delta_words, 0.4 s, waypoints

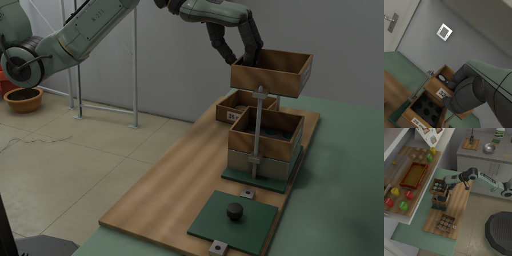R 100 267 765, 33 94 -9, 90 -34 -26, 0, tips 20 46 149, 27 66 150, 5 65 149, -16 62 145. Camera 505, 0 48 88, 100 1 0

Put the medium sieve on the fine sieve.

R down 47 near 1 tipaway 0 close 1t500520492i499486495m500497498r500497499
